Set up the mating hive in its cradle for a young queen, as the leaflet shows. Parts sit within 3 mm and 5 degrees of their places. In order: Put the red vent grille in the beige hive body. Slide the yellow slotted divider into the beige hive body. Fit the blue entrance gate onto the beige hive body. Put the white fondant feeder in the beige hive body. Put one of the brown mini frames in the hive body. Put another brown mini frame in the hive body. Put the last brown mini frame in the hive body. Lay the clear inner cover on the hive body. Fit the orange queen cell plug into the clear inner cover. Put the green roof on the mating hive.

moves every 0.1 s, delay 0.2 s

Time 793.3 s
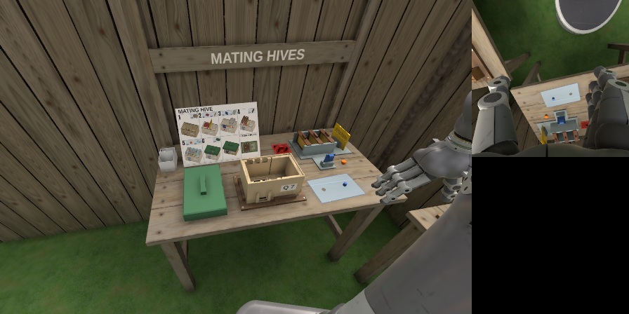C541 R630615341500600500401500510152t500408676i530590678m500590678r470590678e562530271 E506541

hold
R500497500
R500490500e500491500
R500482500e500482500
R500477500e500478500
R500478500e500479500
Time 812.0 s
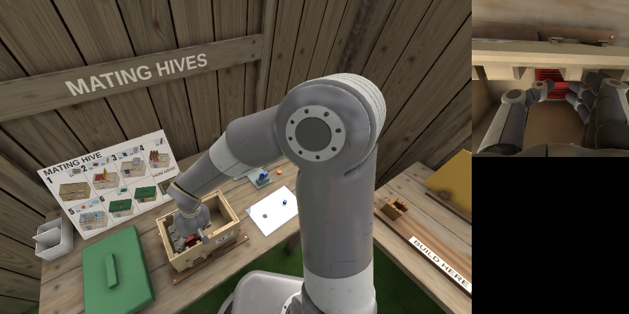C547 R462679318493600496415492448029t500494673i530545678m500547678r470545678e526536296 E509547

Rm500499500
Rt500498502m500497500
Rt500503501
Rt500506500
Rt500506500
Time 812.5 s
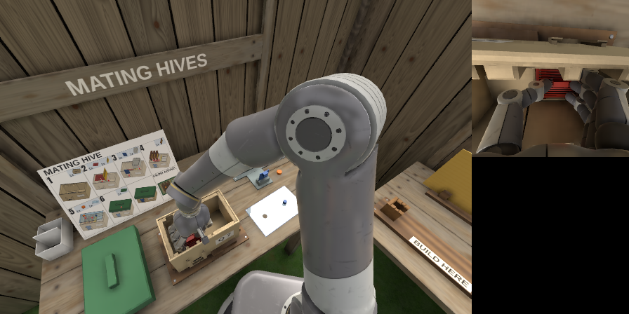C547 R462679318494600496415492448036t500490673i530545678m500549678r470545678e526536296 E509547

Rt500506500
Rt500503500
Rt500499500
Rt500494500m500498500
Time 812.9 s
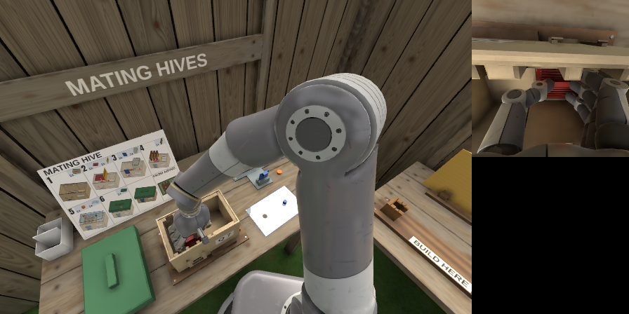C547 R462679318494600496415492448029t500496673i530545678m500548678r470545678e526536296 E509547

R500500500t500495502i500496500m500500501r500496500
R500494500t500494503i500488500r500488500
R500485500t500495503i500488500m500501500r500488500
R500470500i500488500r500488500
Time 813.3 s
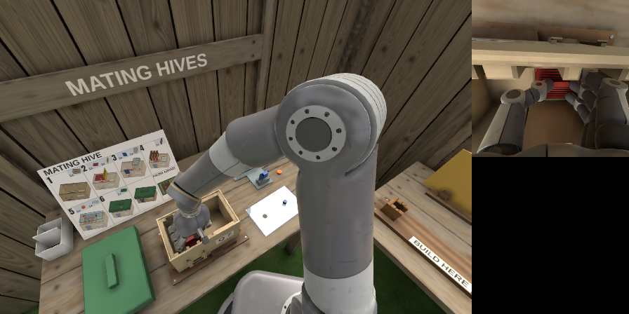C547 R462679318494600496415492448031t500493674i530543678m500548678r470543678e526536296 E509547

R500458500i500488500r500488500
R500450500i500488500r500488500
R500448501t500491499i500500499m500498500r500500499
R502452502t500496497i500500499m500494499r500500499
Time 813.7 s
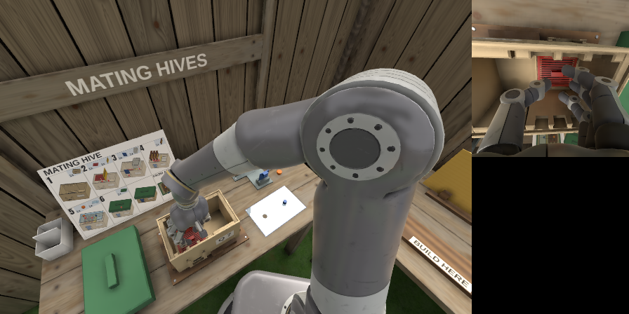C547 R462664318493600496415492448035t500490676i530527678m500548678r470527678e531531287 E509547

R504460506t500490500i500495500m500476500r500496500
R512472519
R522484532
R529491544500500500500i500498500m500489500
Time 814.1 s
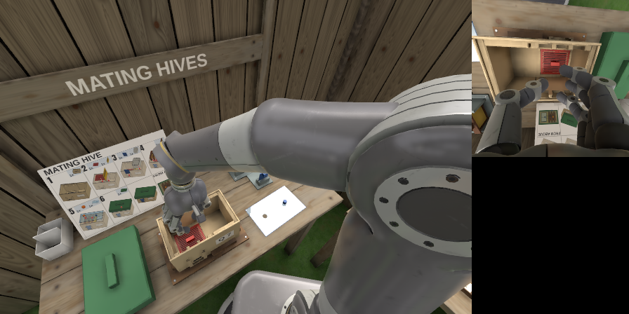C547 R463645320493600496415492448029t500483675i530523678m500535678r470523678e535526271 E509547

R533495549501500501500
R535498550r500499500
R535500550502500500500
R534501551
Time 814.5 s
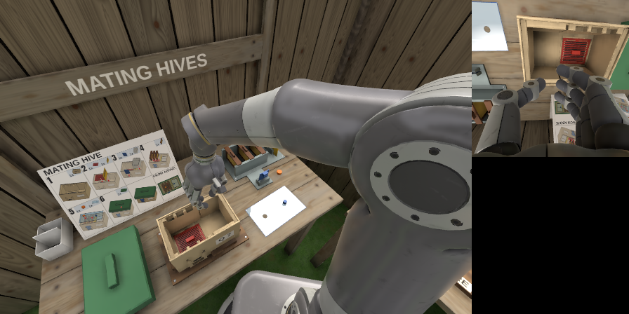C547 R476641340492600497415491448019t500479676i530520678m500521678r470520678e538527274 E509547

R535501551502500500500
R535502551502500500500
R534502550503500501500
R534503550e517513528
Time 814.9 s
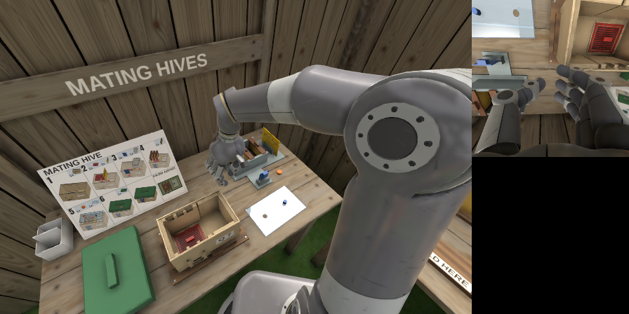C547 R491642362492600498415492448018t500479676i530520678m500520678r470520678e542530285 E509547

R535503550503501500500e517515529
R535503551503501500500
R534502550
R534503550502500501500
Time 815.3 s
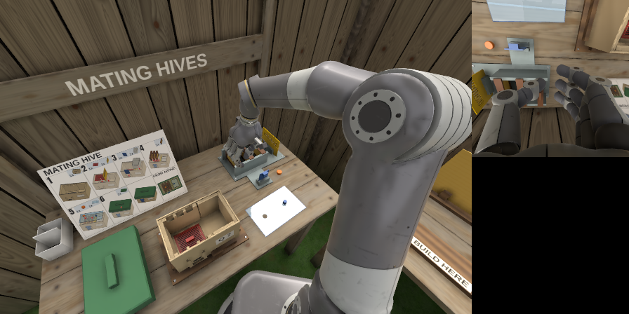C547 R506643385491600501415493448018t500479676i530520678m500520678r470520678e549536298 E509547

R534504550503500501500
R535504550
R534504550503500500500
R533507550
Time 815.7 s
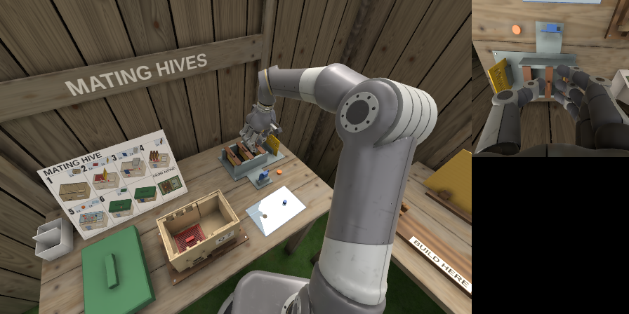C547 R521644407489599504415493448018t500479676i530520678m500520678r470520678e555546312 E509547

R534508549502501500500
R531511546
R527513541502500500500
R518514528
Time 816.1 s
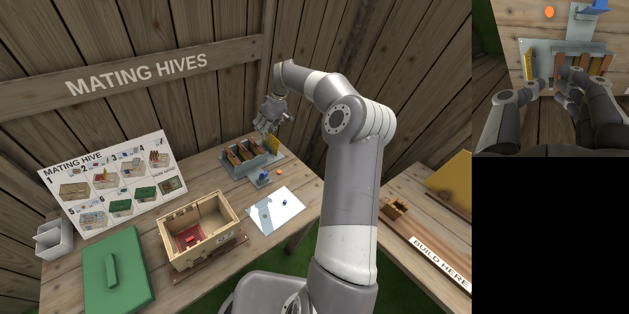C547 R536647429489599505415493448018t500479676i530520678m500520678r470519678e558561327 E509547

R510513516
R503507506
hold
R500499500
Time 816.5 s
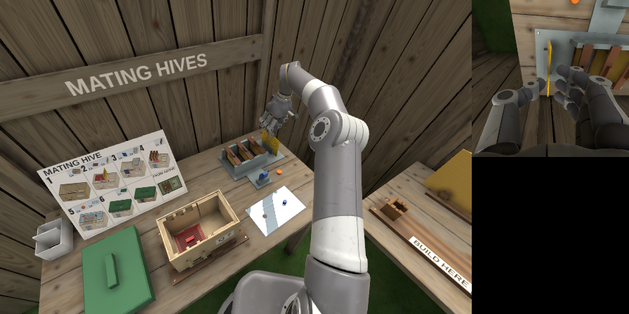C547 R543653440489599506415494448018t500479676i530520678m500520678r470519678e558576337 E509547

hold
R500501500
R499505500
R499511500
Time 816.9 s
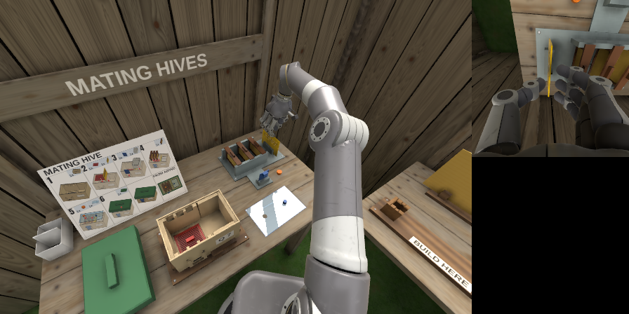C547 R543653440489599507415494448018t500479676i530520678m500520678r470519678e558576337 E509547

R499518501
R500520501
R500516500
R500511499
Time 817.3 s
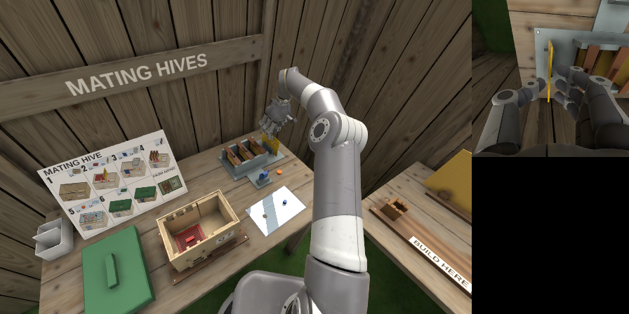C547 R543659440489599507415494448018t500479676i530520678m500520678r470519678e558578338 E509547

R500506500
hold
hold
hold
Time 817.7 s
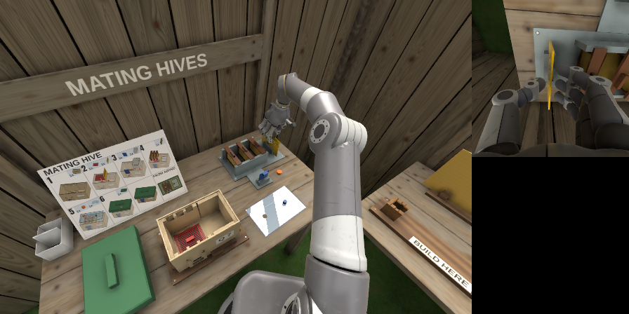C547 R543664440489599507415494448018t500479676i530520678m500520678r470519678e559579338 E509547

hold
Rt500504500i500496500m500495500r500496500
Rt500505500m500494500
Rt500505500i500495500m500494500r500495500
Rt500505500i500495500m500494499r500495500
Rt500505500i500495500m500494499r500495500
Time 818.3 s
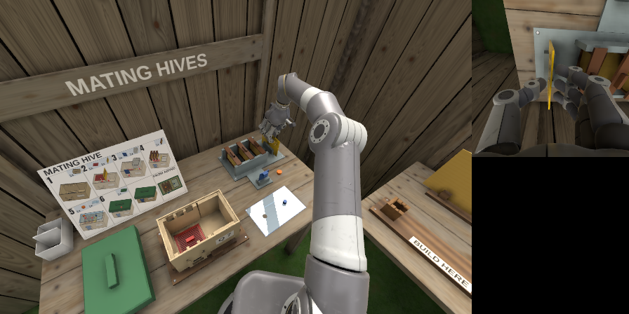C547 R543663440489599507415494448012t500481676i530517678m500516679r470517678e559579338 E509547

Rt500505500i500495500m500494500r500495500
Rt500505500i500495500r500495500
Rt500499500i500495500m500501500r500495500
Rt500504498i500499499m500498498r500499499
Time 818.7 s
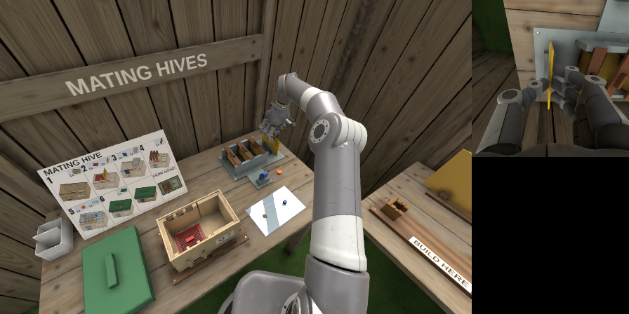C547 R543663440489599507415494448001t500486676i530511678m500510678r470511678e559579338 E509547

Rt500509496i500498498m500495497r500498498
R500499500t500513495i500497498m500494498r500497498
R500493500t500512495i500496498r500496498
R500486500i500495498m500493498r500495498
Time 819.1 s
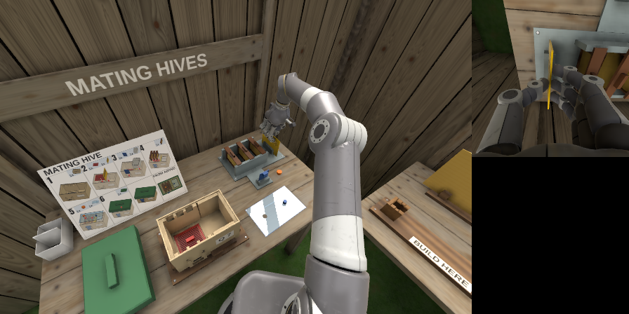C547 R543663440489599507415494448000t500487676i530510678m500509678r470510678e559579338 E509547

R500474499
R499463498
R495456491
R488455481500500501500
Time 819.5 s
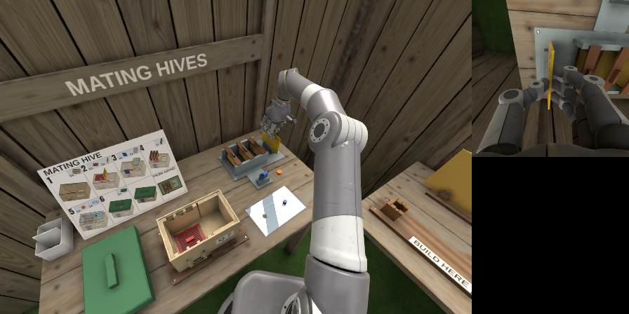C547 R543657440489599507415494448000t500488676i530510678m500509678r470510678e558577338 E509547

R481461468
R475469458
R471477453
R470482452
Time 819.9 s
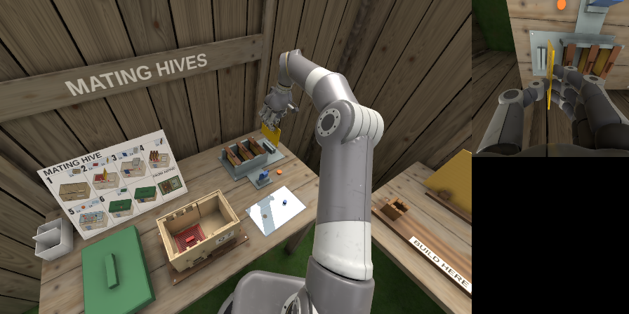C547 R538639432488599508415494448000t500488676i530510678m500509678r470510678e557563329 E509547

R469486451
R469489450
R469491450498500501500
R469493450
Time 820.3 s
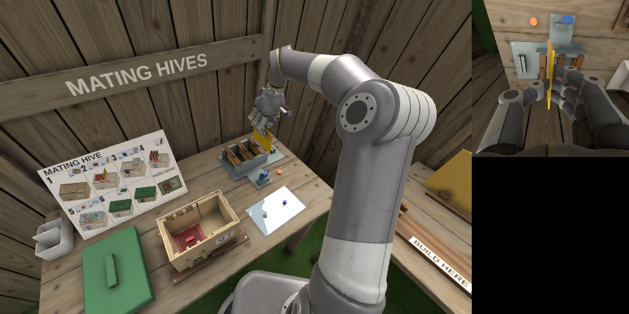C547 R525630411488599508415494448000t500488676i530510678m500509678r470510678e555545311 E509547

R469494450
R469494450
R469494450499499501500
R469494451
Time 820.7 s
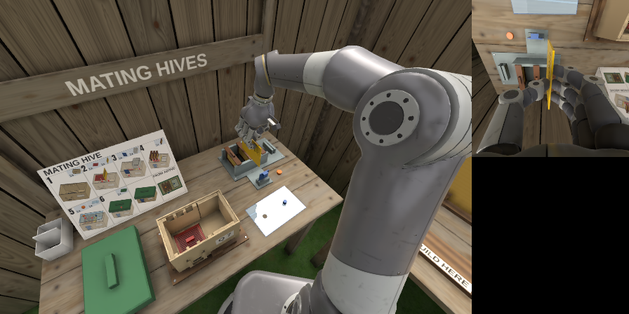C547 R511627388488599507415493448000t500488676i530510678m500509678r470510678e550533293 E509547

R469494451
R468494450
R468495450
R468496449498500501500
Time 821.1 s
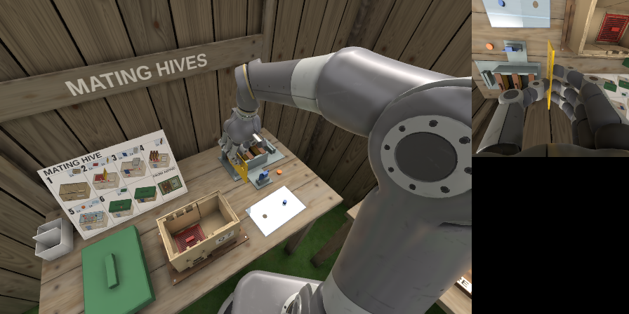C547 R498625366487599507415493447000t500488676i530510678m500509678r470510678e543527274 E509547

R469498450
R469499451
R470502453
R474506457e491502471
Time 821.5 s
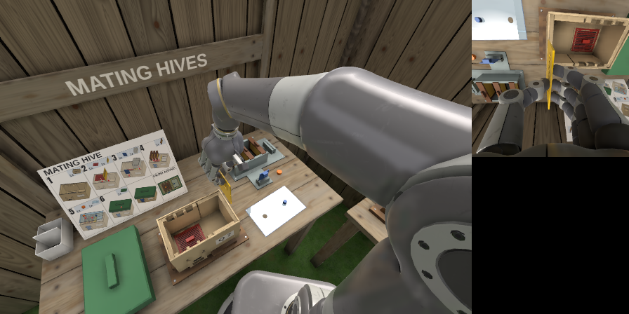C547 R484623344486599506415492448000t500488676i530510678m500509678r470510678e537524256 E509547

R482509471e493502482
R490510484
R496507494
hold
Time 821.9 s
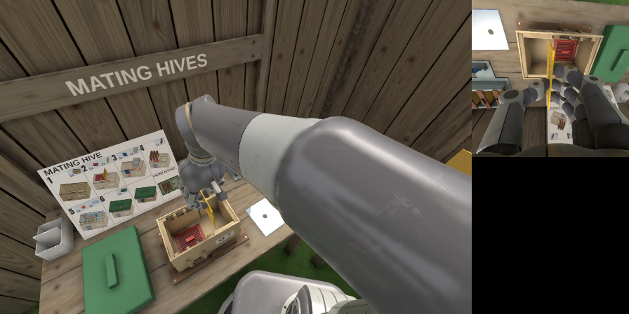C547 R473626326487599506415492448000t500488676i530510678m500509678r470510678e533525243 E509547

hold
hold
R499502500
R499505499
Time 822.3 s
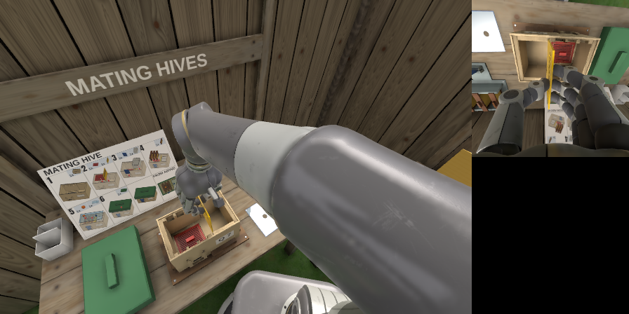C547 R472627324486599505415491448000t500488676i530510678m500509678r470510678e533525243 E509547

R499506499
R500507499
R500510500
R500513500
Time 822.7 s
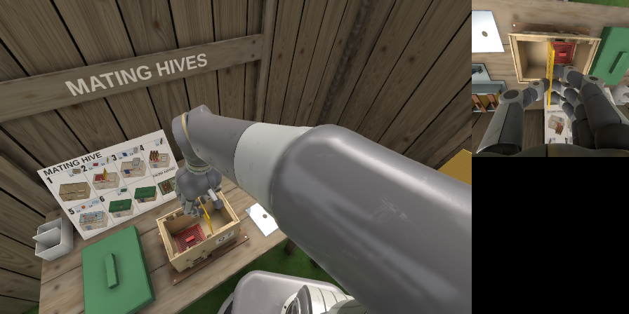C547 R472629324486599505415491448000t500488676i530510678m500509678r470510678e533525244 E509547

R500519500
R500525500
R500529500
R501530500m500492496
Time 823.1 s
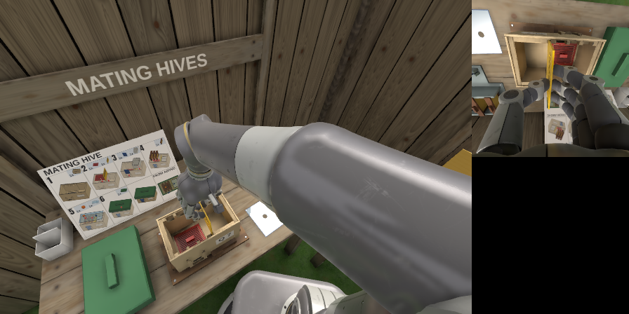C547 R472636324486599505415491448000t500488676i530510678m500509678r470510678e534525248 E509547

R500530500
R500529500500500501500
R500524500
R500517500
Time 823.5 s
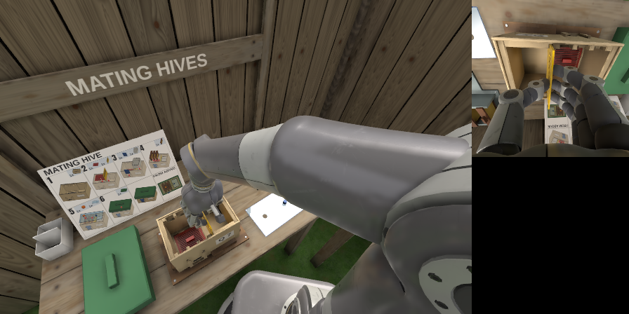C547 R472649324486599505415491448000t500488676i530510678m500509678r470510678e536525260 E509547

R500512499
R500509499
hold
hold
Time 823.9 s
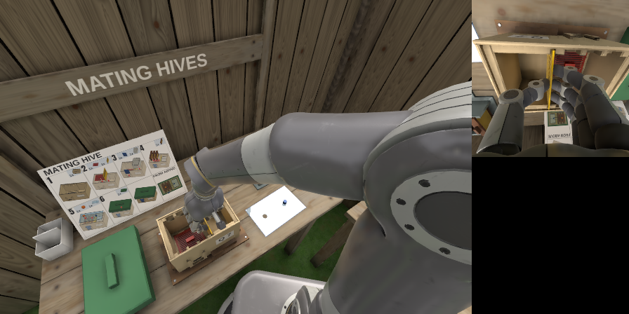C547 R472658324486599505415490448000t500488676i530510678m500509678r470510678e538526269 E509547

hold
hold
Rt500508497i500497499m500494498r500496499
Rt500503499i500499500m500498500r500499500
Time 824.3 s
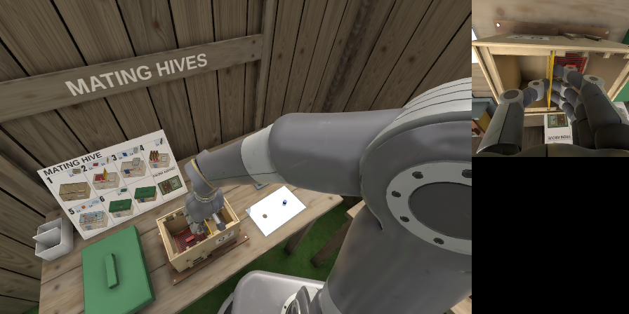C547 R472659324486599505415490447000t500488676i530510678m500509678r470510678e538526270 E509547

Rt500499500i500501500m500501500r500501500
Rt500498500i500502500m500502500r500502500
Rt500497500i500503500m500503500r500503500
Rt500496500i500504500m500504500r500504500
Rt500493500i500507500m500508500r500507500
Ri500506500r500506500
hold
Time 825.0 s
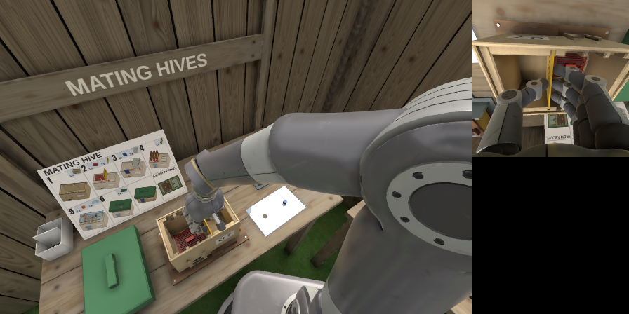C547 R472659324486599505415490448006t500484676i530514678m500514678r470514678e538526270 E509547

Ri500502500r500502500
hold
R501495500i500501500
R501488500
R500478500
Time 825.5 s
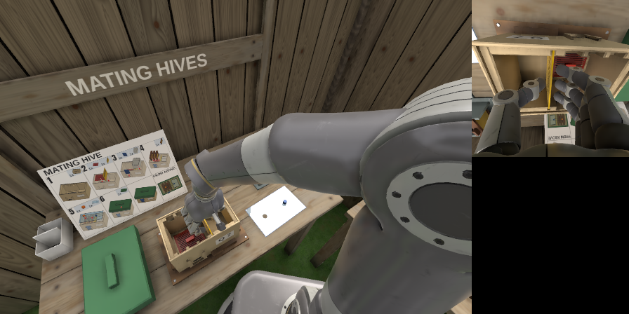C547 R472659324486599505415490448017t500479676i530519678m500519678r470519678e538526270 E509547

R499472500
R500475500
R500482500
R500491500
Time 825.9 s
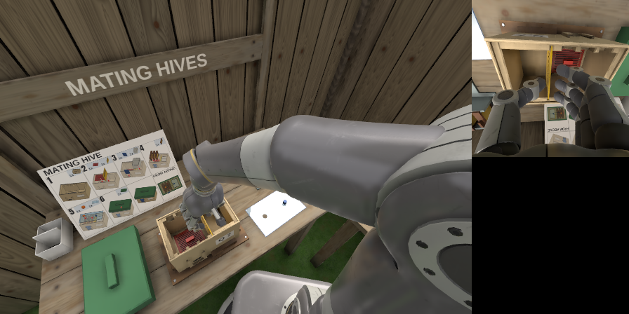C547 R472650324486599505415490448017t500479676i530520678m500519678r470519678e536525260 E509547

R500497500
hold
hold
Rt500496501i500505502m500504501r500506502
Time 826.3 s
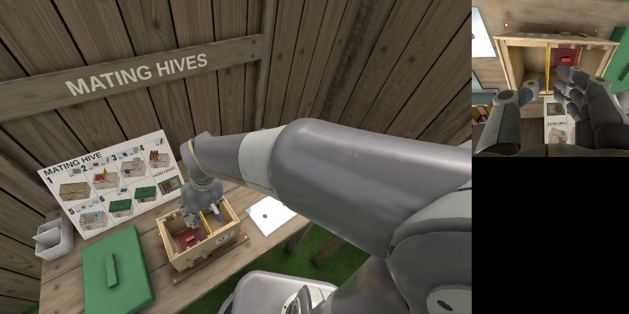C547 R472645324486599505415490448017t500479676i530520678m500519678r470519678e535524255 E509547

Rt500479506i500522505m500520505r500522505
Rt500459507i500570499m500545506r500570499
Rt500443501i500582488m500560500r500582488
Rt500449495i500568480m500550494r500568480
Ri500535483r500535483
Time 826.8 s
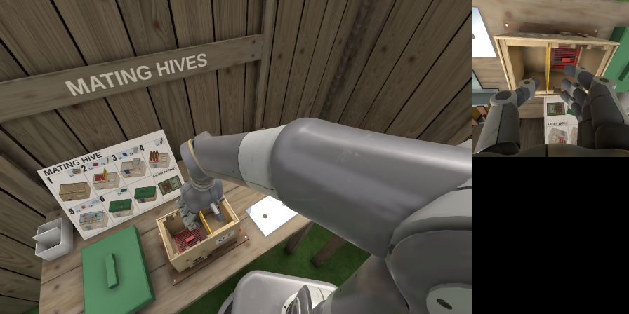C547 R472645324486599505415490448056t500461682i530547684m500540684r470547684e535524255 E509547

Rt500481495i500518488r500517489
Rt500489496i500512491r500512491
Rt500495498i500509493r500509493
R502497502t500507499i500506495m500492500r500507495
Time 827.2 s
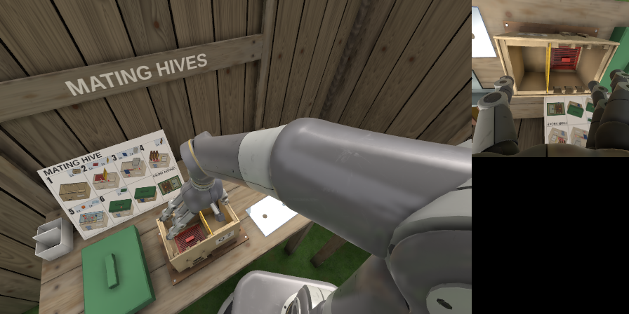C547 R472645324486599505415490448152t500412678i530615664m500589679r470615665e535524255 E509547

R505492505t500511500m500488500
R514490513t500510499m500489499
R527492525500500499500t500509499m500490499
R537497536t500507499m500489500
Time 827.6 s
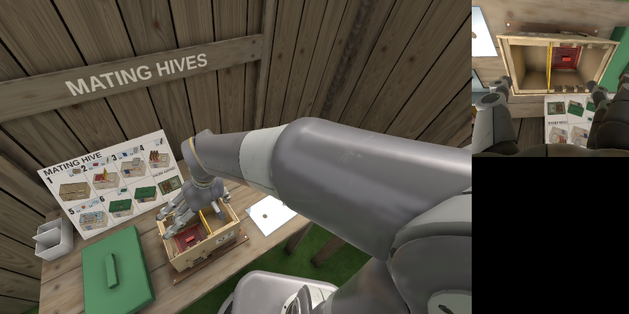C547 R473643325486599505415490447144t500415677i530624657m500582679r470625657e535524254 E509547

R543502541500500498500t500507499m500487500
R545505543500500498500t500507500m500487500
R546507543500500498500t500507500m500488500
R546510544500500498500t500508500m500487500
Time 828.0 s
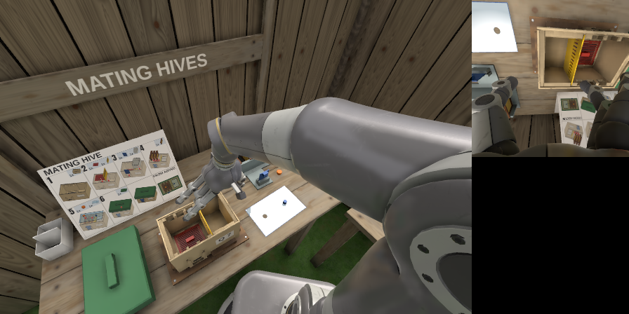C547 R487642339487599505416491447120t500425676i530625657m500568678r470625657e537525260 E509547

R545511543500500498500t500509500m500487500
R545512543t500509500m500488500
R545513543501501498500t500510500m500488500e524513536
R543516541501501498500t500510500m500488500
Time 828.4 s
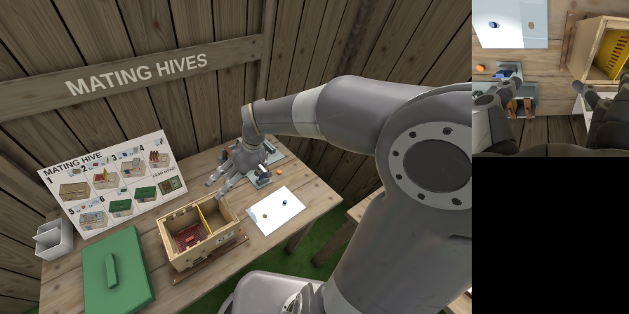C547 R507646358489599504416493447096t500433676i530625657m500552678r470625657e545527276 E509547

R539519538501500498500t500510500m500488500
R529519529t500510500m500488500
R517518518t500511500m500495500
R508513508501500499500t500512500m500495500
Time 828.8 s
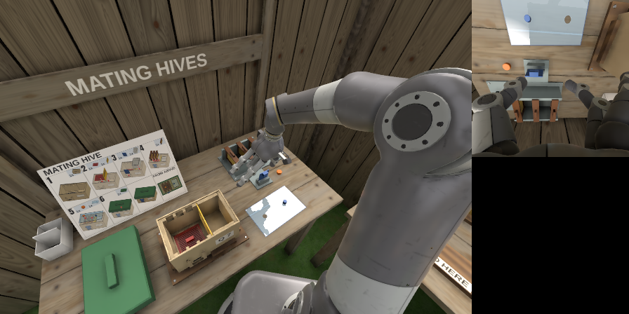C547 R526653377491600504415494447071t500444676i530625657m500538678r470625657e556534292 E509547

Rt500512500m500496500
R499501500t500512500
Rt500512500
R500500500t500502499i500500501m500497499
